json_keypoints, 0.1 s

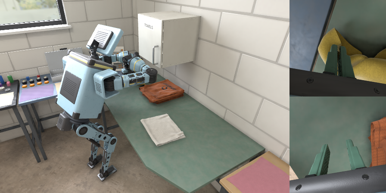R 397 -82 159, 1 0 -100, 95 -31 0, 33. L 694 122 81, 14 18 -97, -16 -96 -20, 4. Base. Camera -628 -1294 950, 61 60 -52, 69 -72 -1
{"right": {"points": [396.8, -82.7, 279.2, 372.2, -74.3, 159.1, 422.6, -90.5, 159.3]}, "left": {"points": [677.7, 100.5, 197.4, 692.5, 110.8, 78.2, 696.5, 134.1, 83.1]}, "base": [0.0, 0.0, 0.000]}

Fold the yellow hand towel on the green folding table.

{"right": {"points": [396.7, -82.3, 279.3, 372.1, -73.9, 159.2, 422.6, -90.2, 159.4]}, "left": {"points": [676.8, 116.4, 210.2, 691.1, 123.9, 90.8, 692.0, 145.8, 94.3]}, "base": [-0.1, 0.0, 0.000]}
